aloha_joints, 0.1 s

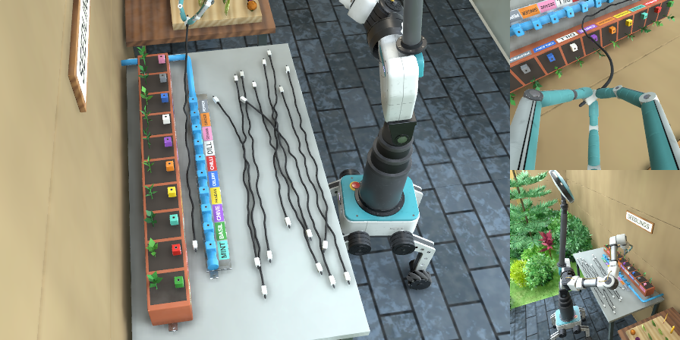R joints 120 37 -65 99 96 -84 16, 688 -35 1230, 48 47 -74, 43 61 67, 9, tips 0 -11 197, 6 5 198, -13 5 198. Torso joints 221. Base. Camera 507 1366 2294, 0 -62 -78, -100 1 0
[2.087, 0.645, -1.142, 1.726, 1.676, -1.460, 0.282, 0.05, 0.000, -0.011, 0.197, 0.006, 0.005, 0.198, -0.013, 0.005, 0.198, 0.221, 0.000, 0.000, 0.000]

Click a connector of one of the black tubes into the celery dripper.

[2.140, 0.557, -1.124, 1.714, 1.625, -1.432, 0.329, 0.07, -0.002, 0.008, 0.190, -0.008, -0.004, 0.191, 0.014, -0.016, 0.182, 0.221, 0.000, 0.000, 0.000]
